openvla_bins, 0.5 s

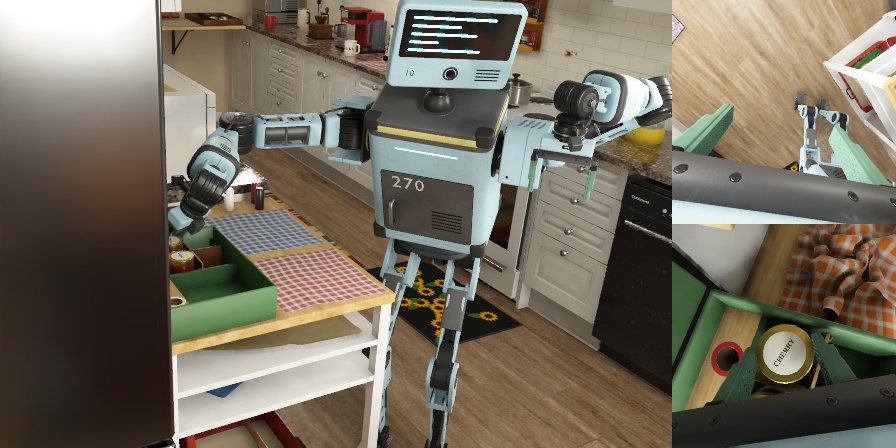R -417 39 1809, -55 61 57, 49 -31 81, 61. L 499 -75 1609, -6 92 39, -93 -20 32, 110. Base. Camera 848, 6 -92 -39

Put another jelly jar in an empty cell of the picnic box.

127 134 130 128 128 128 119 128 128 128 128 128 128 255 128 128 128
